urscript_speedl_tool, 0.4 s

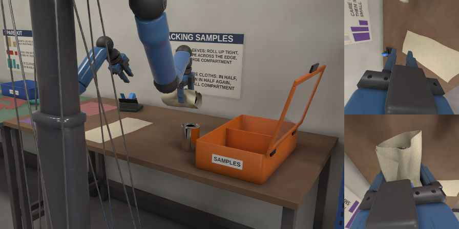R 71 378 1674, 7 99 10, -55 12 -83, 82. L -212 277 1668, 37 74 56, -41 67 -62, 30. Base. Camera 560, 0 27 96, 100 0 0

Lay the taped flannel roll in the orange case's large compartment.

speedl(in_tool([0.000, 0.000, 0.000, 0.00, 0.00, 0.00]), a=5) # right
rq_move(60) # right
speedl(in_tool([0.000, 0.000, 0.000, 0.00, 0.00, 0.00]), a=5) # left
rq_move(174) # left
set_base([-0.015, -0.040, 0.000])
